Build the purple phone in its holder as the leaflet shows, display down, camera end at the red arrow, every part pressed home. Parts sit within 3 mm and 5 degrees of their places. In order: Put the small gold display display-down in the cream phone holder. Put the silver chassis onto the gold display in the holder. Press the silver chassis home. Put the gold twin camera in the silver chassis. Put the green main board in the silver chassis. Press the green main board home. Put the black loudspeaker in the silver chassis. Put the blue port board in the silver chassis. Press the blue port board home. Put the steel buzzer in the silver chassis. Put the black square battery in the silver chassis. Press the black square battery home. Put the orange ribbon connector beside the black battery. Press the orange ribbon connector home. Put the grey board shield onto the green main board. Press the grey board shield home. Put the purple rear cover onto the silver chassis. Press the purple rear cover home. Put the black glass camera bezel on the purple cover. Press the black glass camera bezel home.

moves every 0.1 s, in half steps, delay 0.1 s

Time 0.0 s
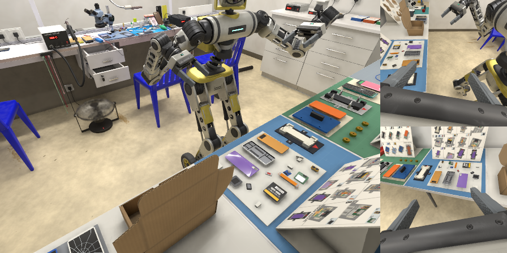C539 R511595442573552456451495413110e449621509 L616577497422546458460515591110e661605568

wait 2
L500502500505496498500
L503506499513492495500
L507510499520488492500
L511514501528482489500
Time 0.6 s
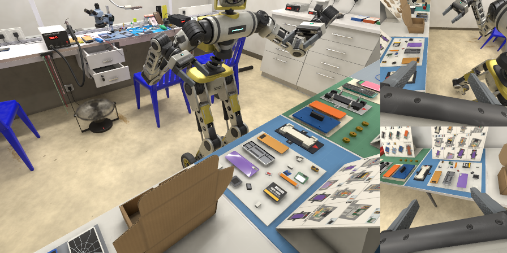C539 R511595442573552456451495413110e449621509 L616578497424550458458511590110e662604568

L515516501534472485500
L521518501539464483500
L530518503539456483500
L539516506540446481500
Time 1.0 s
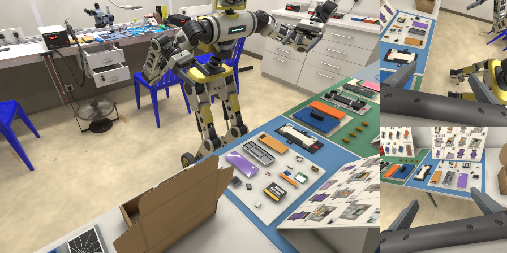C539 R511595442573552456451495413110e449621509 L619581497438566459442496581110e665596569

L549514508538438481500e517444515
L558510513536430482500e516440523
L565506518530424483500e512442530
L567498521523420484500e508446528
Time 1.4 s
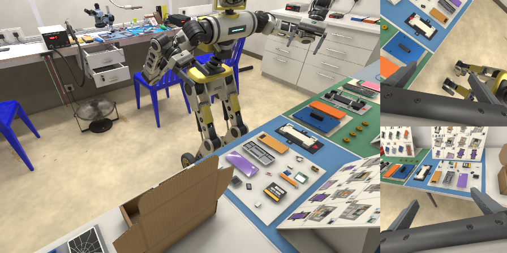C539 R511595442573552456451495413110e449621509 L630584498467585459412487545110e669584572

L568494524516420485500e505452527
L569490527511422487500e502454532
L566488529505424489500e500460531
L559486529501428489500e500466527
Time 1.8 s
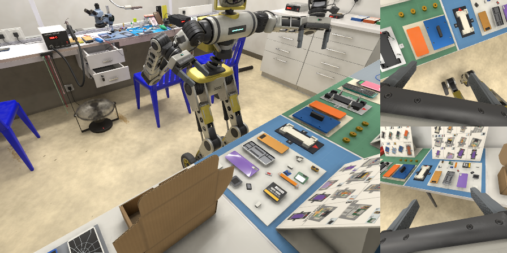C539 R511595442573552456451495413110e449621509 L644583503500592461401495487110e670574578

L551486527495438491500e495476524
L543484525495448493500e497478525
L535488524494458495500e496484522
L523490516495470496500e498490513
